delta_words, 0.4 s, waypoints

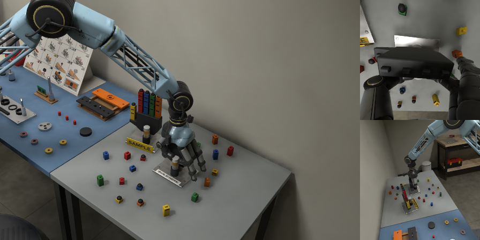R 56 949 1064, 4 100 -2, 83 -4 -55, 15, tips 0 -22 155, 30 97 176, 0 17 157, -30 95 177. Base. Camera 1022, 4 58 81, 100 -7 0

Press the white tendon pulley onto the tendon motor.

R down 1 tipaway 0 close 14t500512495i500499500m500480490r500500500 B500500500
